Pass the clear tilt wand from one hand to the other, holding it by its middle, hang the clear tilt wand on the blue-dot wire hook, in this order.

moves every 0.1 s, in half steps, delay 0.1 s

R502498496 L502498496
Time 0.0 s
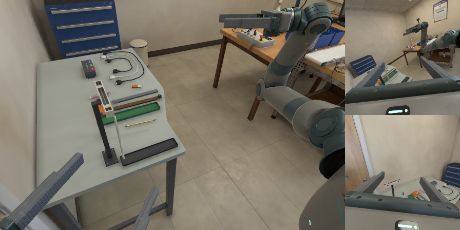C543 R538550410401507509511519598128e611625429 L479576293534507594593514465128e485635182

R502502496 L502504496
R502514496e500518500 L502514496e499518503
R502532496e500536500 L501532497e499536503
R501550497e499554498 L502550499e499552503
R501562497e495568496 L502564499e504562500
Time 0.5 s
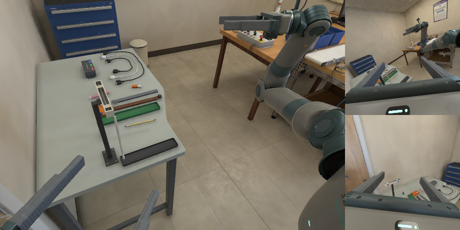C543 R538552410401507509511519598128e611628428 L479578292534507594593514465128e485637182

R502560499e495566496 L501562497e504560500
R503554498e498558497 L502556496e502556499
R502550496e500552500 L502550496e500552500
R502548496e501552502 L502550496e499552503
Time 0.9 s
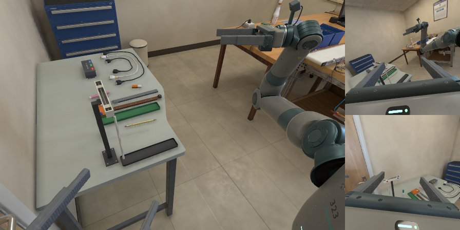C543 R538563410401507509511520597128e610638428 L478589293534507594593514465128e485647181

R502548496e501552502 L501550497e499552503
R502548496e501550502 L501548497e499552503
R502540496e505542504 L502540499e495546503
R502526496e505528504 L503526498e494534501
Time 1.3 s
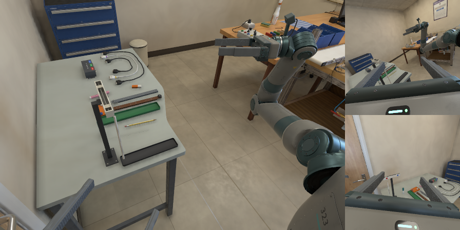C543 R538570410401507509511520597128e610647428 L478596293534507594593514465128e485656181

hold
hold
hold
hold
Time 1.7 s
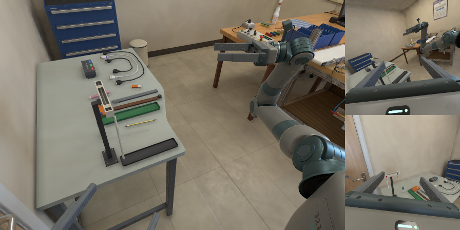C543 R538575410401507509511519598128e611650429 L479601293534507594593514465128e485659182

R481518512503496493460 L494512506504498491500
R461538524504492488460 L486524516506496480500
R438562537506488480460 L478540528510492468500
R424576541507488477464 L472548534511490460500
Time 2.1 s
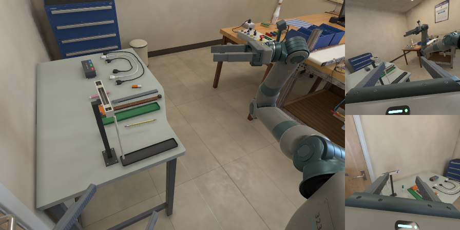C543 R534578412401511507509518598087e611651428 L477603294533503594594508466128e486662182

R417584540508486476500 L470552538513490457500
R415588537508486476500 L470552538515490455500
R414594535510486475500 L468554536515490455500
R415596527510486475500 L467554537515490455500
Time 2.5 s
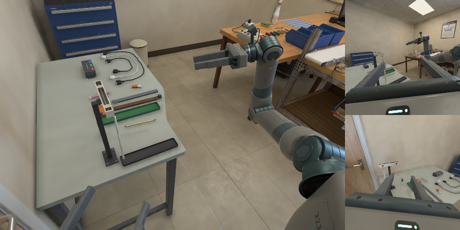C543 R522591418403523500503513599060e610656426 L473611300528490595595489471128e492674185

R422602507510486475500 L467556537513490454500
R431608484508486476500 L467556537513490454500
R436614469507486474500 L467556537512488455500
R439614467509486473500 L466556536513488457500
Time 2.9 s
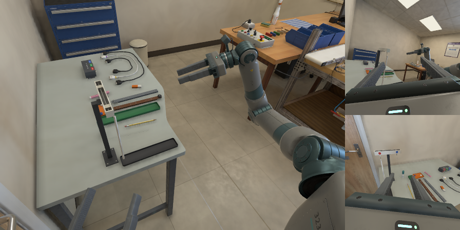C543 R508608421408538494496508600060e610657426 L467620307518477595591467474128e500685191

R435612479509486473500 L464556537513488457500
R430608497509484473500 L466556536515490455500
R425604509509484473500 L464556537513490454500
R422602516509484473500e456470513 L464558537513490454500
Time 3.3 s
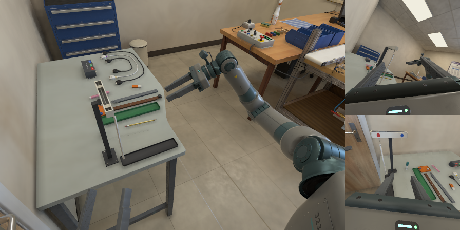C543 R495630418417554487487504599060e610656426 L460631314503465594579444476128e508695197

R422602516511484472500e437478509 L464558537512490455500
R422602516511484472500e421490502 L465560534512488455500
R422602516509484473500e407498495 L465558534513488457500
R422600516509486473500e400506487 L468556532511490458500
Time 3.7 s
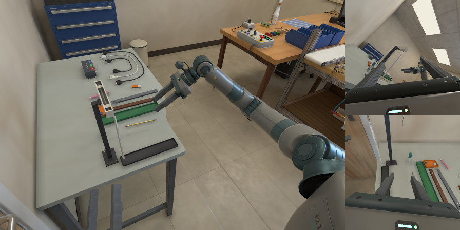C543 R482648421428567483478501598060e601652428 L454641321488460591563426476128e516701204

R424596517510486475500e396510481 L471548530512492462500
R429590514510486475500 L476540522509492469500
R437578513509488478500 L485526514
R448564511508490483500 L493512504504496491500
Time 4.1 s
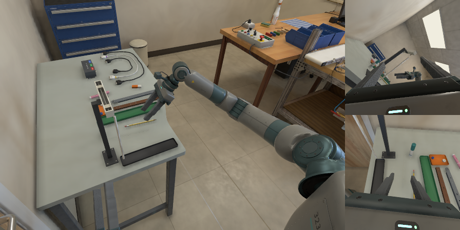C543 R471663424439577481471501596060e584653425 L449648325476458588549417473128e523706211

R468540506505494490500
R485518502
hold
hold
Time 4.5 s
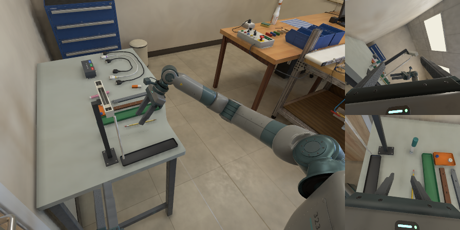C543 R464672425447582480466500594060e575653423 L448650326473458586546415473128e524707212

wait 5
R502494496 L502496496
L502494496
hold
hold
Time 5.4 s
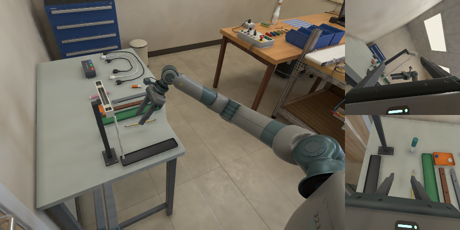C543 R464671425447582481466500594060e575653423 L448650326473458586546415473128e524707212

hold
R482516490500500500466
R462536484
R442554475
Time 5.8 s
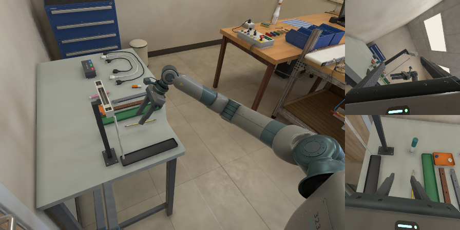C543 R464671425447582481466500594058e574653423 L448650326473458586546415473128e524707212

R436558474
R439558474
R446554477503500501500
R458550482
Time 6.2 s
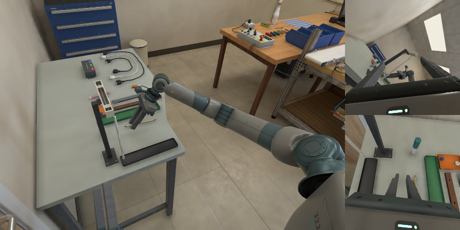C543 R453681421447582480466501594026e566657418 L448650326473458586546415473128e524707212

R467546485
R479542489
R486534492
R492520495
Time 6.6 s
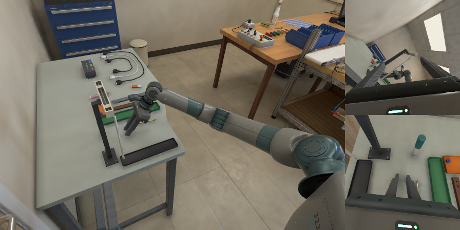C543 R447690419447583481466500594026e562660414 L448650326473458586546415473128e524707212

hold
R501500497
R501500497
hold
hold
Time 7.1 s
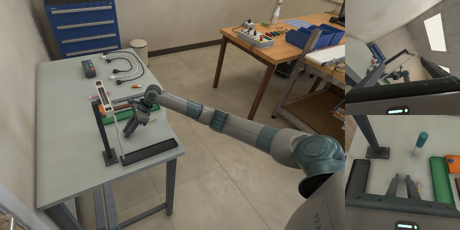C543 R446693418447583481466500594026e561661414 L448650326473458586546415473128e524707212

hold
R501500497500500500474
hold
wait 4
R505476497e493498497 L518508514498490501460
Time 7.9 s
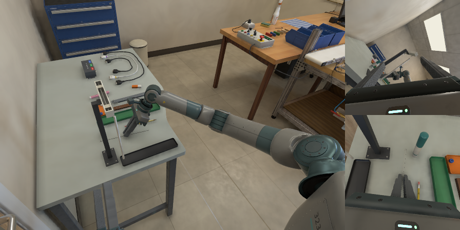C543 R445693418447583481466500594008e561661413 L448650326473458586546415473128e524707212

R508454495 L534516531498478501460
R520436490499502503500 L549522545496472500460
R529434486 L552518545497472499460
R536438482499500506500 L552514545497476499460
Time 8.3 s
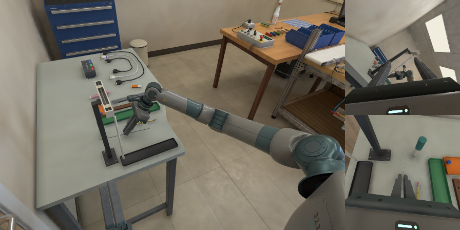C543 R446687418447582481467500594008e561660414 L452652330465459584548415478084e528709213

R544442477497500507500 L554514549495476496471e427458466
R562446471496500512500 L559514560490478492500e401442477
R580450462495502515500 L564520568484478489500e409444510
R596452454495502518500 L573524582475482483500e428450550
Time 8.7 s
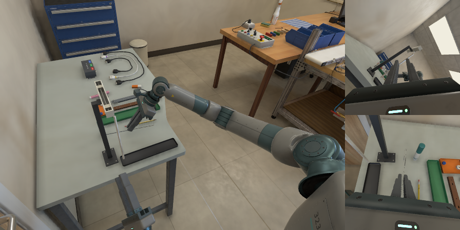C543 R454678415443580481468499595008e569659418 L461654339453461579550414487026e520704209

R609454448493502519500 L580518594469486477500e438450582
R617456445492502521500e638512520 L581512598462494474500e434440598
R620458443492502521500e645510513 L578508598459502472500e437432606
R619460444492502521500e642510505 L572502592459508472500e436422604
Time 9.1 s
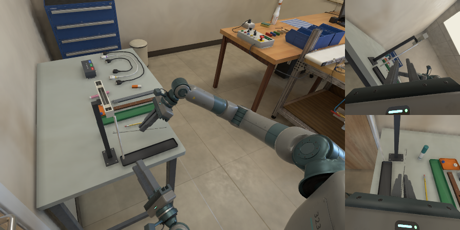C543 R470670407434573480470498595008e590661423 L473658354442479579540408505026e509696220

R612460446492502521500e635514493 L566498586460512473500
R600464452493502519500 L561494578458516474500
R584470457493502516500 L556492571459518476500
R556480472 L552490564460518478500
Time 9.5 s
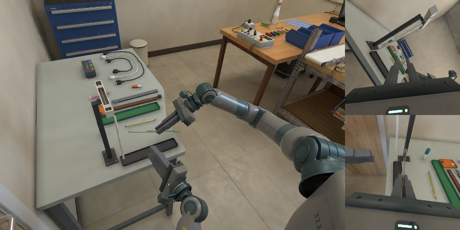C543 R489664399425563479472498596008e613664422 L484658370445507584526407525026e500683237

R530490484 L549490559463518478500
L541488550467518481500
L533488541470516483500
L522490524479512489500
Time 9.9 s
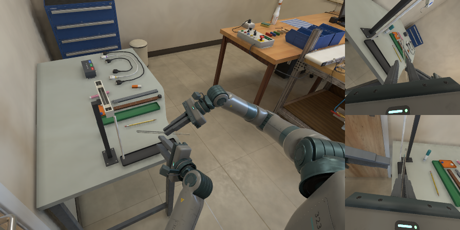C543 R496662395423559478472499596008e620666420 L492657380456531584519411542026e493668250

hold
hold
hold
hold
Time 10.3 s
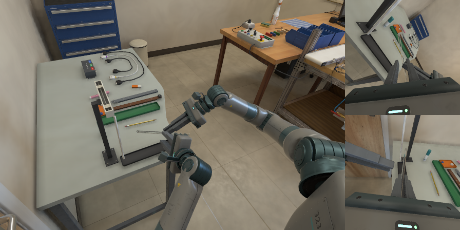C543 R496662395423559478472499596008e620666420 L495656384462541583517415550026e491660255

R502498499
hold
hold
R501498497
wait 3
L493508516
L486516535502500499500
L480524548
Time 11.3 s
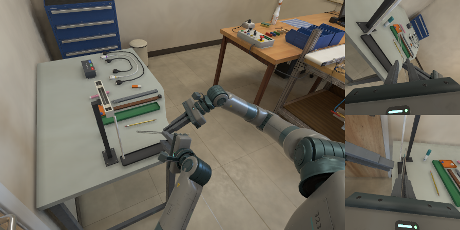C543 R496662395423559478472499596008e620666420 L495656384462541583517415549026e491660255

L480524548
L481520541
L485514533
L491508520
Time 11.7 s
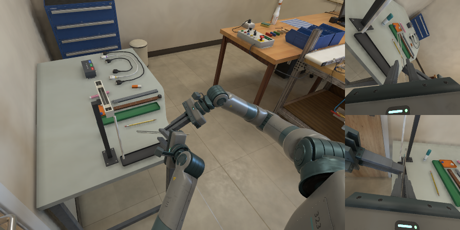C543 R496662395423560478472499596008e620666420 L491660392463541583516414549026e493661259

hold
L501498502
hold
hold
L501498497500500500474
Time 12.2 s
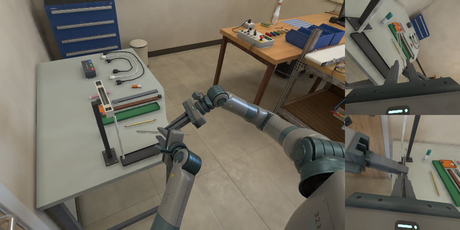C543 R496662395423559478472499596008e620666420 L490662395463541583516414549026e494660261

hold
hold
hold
hold
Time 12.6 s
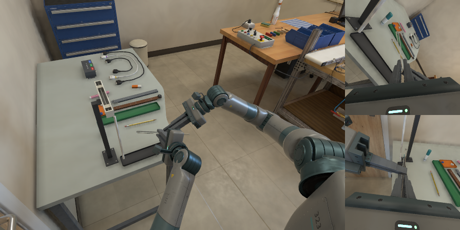C543 R496662395423559478472499596008e620666420 L490662395463541583516414549008e494660261

hold
hold
R502498499501500502518
hold
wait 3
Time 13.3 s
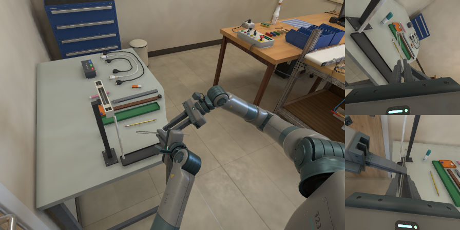C543 R496662395422559478472499596026e620667420 L490662395463541583516414549008e494661261

hold
R506494499
R525478506
R546460516499500498500
R552438534495506496500
R538426549492512491500 L502494499501500502500
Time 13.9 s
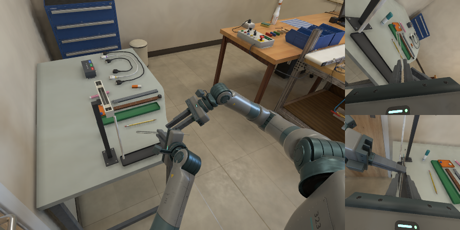C543 R501659397422559478473499596026e622666420 L490662395463541583516414549008e494660261

R498430568487522487500 L489490502497500507500
R458440576482526483500 L478484507494500513500
R440456571483526485500 L470478509492500517500
R443466559484524486500 L468476509491500520500
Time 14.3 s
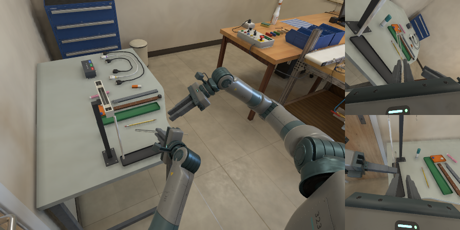C543 R501649407424563482482507598026e622654426 L488661396461541583519416550008e493659261

R448474549488520489500e472398534 L469474507491500520500
R452476547487520491500 L469474507491498520500
R453478546489520490500e447462514 L468474509490498518500
R453480546489518490500e423514501 L466474510491498520500
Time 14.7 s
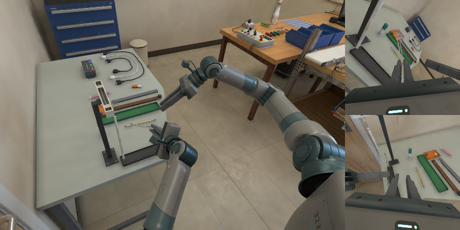C543 R490644417428568486497517598026e616636432 L482657398456540580529422555008e491652264

R450480541489518490500e401538493 L467474511491500520500
R447480543489518490500e391540488 L464474511489500521500
R440476547488522489500e381522487 L456466513488500526500
R432472554485524488500e377506485 L447460517484498531500
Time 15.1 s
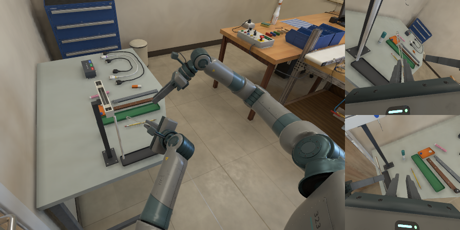C543 R482641425431571488508524597026e602639432 L476653400451540578538429560008e490645266

R434472556485524488500 L439454519483498537500
R443476548488522489500 L437452520481498538500
R464482532493514493500 L441454518483498537500
R482488513498508497500 L447456517485498533500
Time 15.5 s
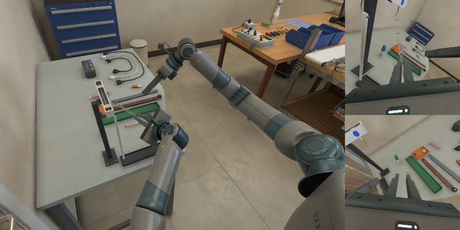C543 R472638434434575490521531593026e583639430 L467647403444537574549442566008e489635271

L455460514486500527500
L461466513487500525500
L465472508489500521500
L474478507492500517500
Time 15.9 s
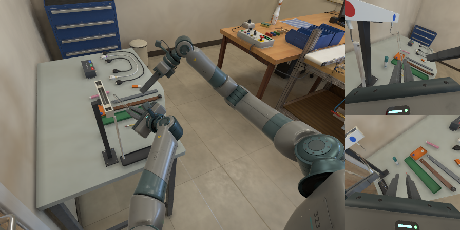C543 R470637436435576491525531592026e579638429 L457640407437533570558459571008e490626275

L483484503
L494490501499500506500
hold
L502496496
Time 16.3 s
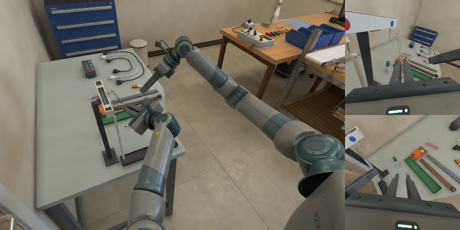C543 R470637436435576491525531592026e579638429 L455638408435531569560465572008e491623276

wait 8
R502496496
hold
hold
L497508502
L493520504501498497500
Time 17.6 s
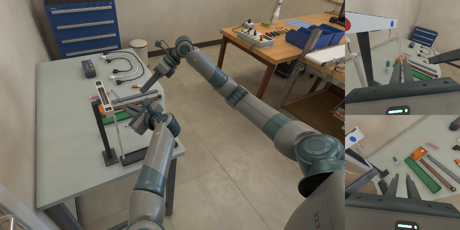C543 R470636435435576492525531592026e579638429 L455638408435530569560465572008e491623276

L492526505
L492524505501500497500
R501496497 L491518501
L492512498
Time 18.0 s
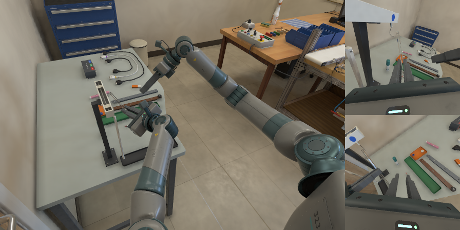C543 R470637436435576492525531592026e579638429 L453642409435531569559464572008e492625277

L494506494
L497502495
hold
hold
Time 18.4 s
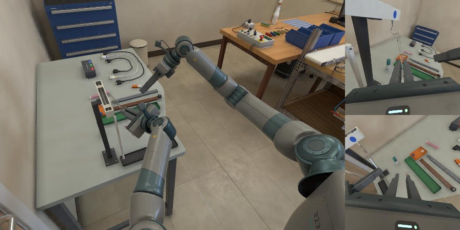C543 R470636435435576492525531592026e579638429 L452644409435531569559464572008e492626277

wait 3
L501498497
L500500496
L498500497
L497500495
L494500494
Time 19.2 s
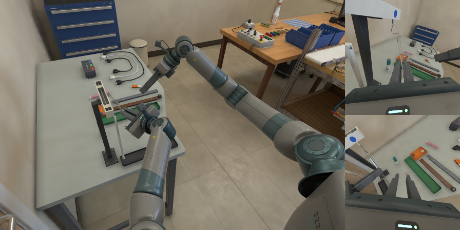C543 R470636435435576492525531592026e579638429 L451644409435531569559464572008e492627277

L494500494
L493502493
L493502493498500501500
L492502491498500504500
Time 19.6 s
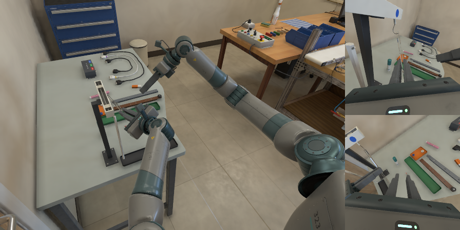C543 R470636435435576491525531592026e579638429 L450645408435532569559464572008e492627276

L492502491
hold
hold
hold
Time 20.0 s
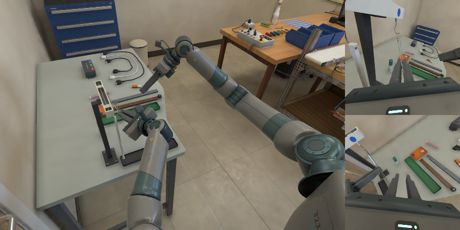C543 R470636435435576491525531592026e579638429 L449645407435531569560466572008e491627275

L501498497500498500500
hold
hold
L501498497
L498498497500500500500
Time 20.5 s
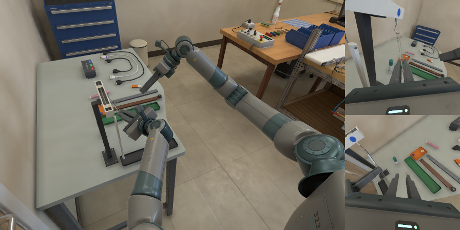C543 R470636435435576492525531592026e579638429 L448646407434531568560466573008e491627276

L494500494498500504500
L490500492497500507500
L489502490496500509500
L489500490496500509500
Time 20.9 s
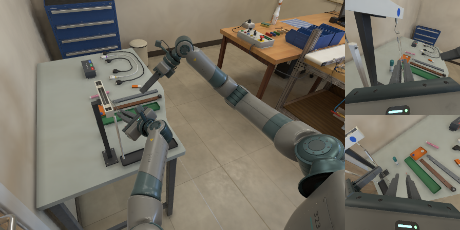C543 R470636435435576491525531592026e579638429 L448646407433530568561469573008e491627276

L487500491497498511500
L487500491496498512500
L486500492497498514500
L486500492497498514500
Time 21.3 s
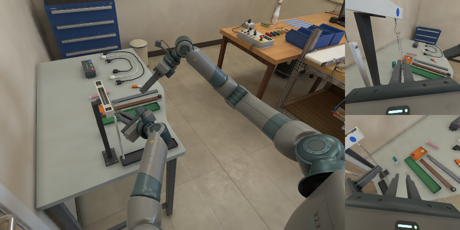C543 R470636435435576491525531592026e579638429 L446647406431527568563476574008e491627275

L486500492498498515500
L486500492498498515500
L486500492498498515500
L486498492498498515500
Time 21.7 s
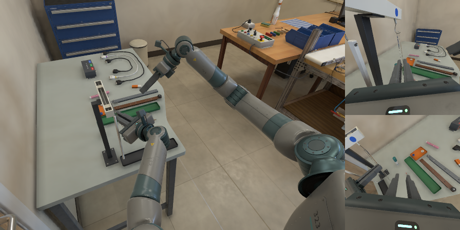C543 R470636435435576491525531592026e579638429 L443647406429522567565483574008e491628275

L486498492496498517500
L486498492496498517500
L486498492496498517500
L487498494496498517500
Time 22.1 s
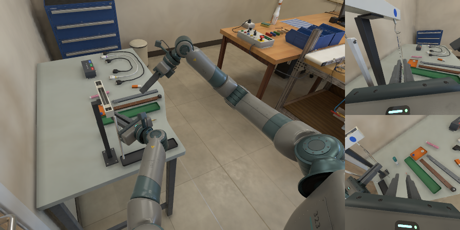C543 R470636435435576491525531592026e579638429 L441648405426516566566492575008e491629275

L489498493498498515500
L492498495497498511500
L497498495
L500498496499500503500
